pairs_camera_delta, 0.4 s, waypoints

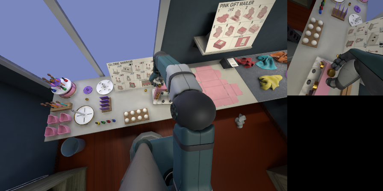R 117 -82 716, 57 48 66, -76 1 65, 33, tips 15 23 124, 23 71 125, 7 71 125. Base. Head 80 67. Camera 913, 0 -39 -92

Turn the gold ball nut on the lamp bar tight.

position x=+1 y=+5 z=-2 rotation rx=+0.2 ry=-20.4 rz=-47.8 grip=+1 thumb thumb_x=+0 thumb_y=+0 thumb_z=+0 index index_x=+0 index_y=+0 index_z=+0 middle middle_x=+0 middle_y=+0 middle_z=+0 | base forward=+0 left=+0 turn_left=+0.0 | head pan=-0.1 tilt=+0.0
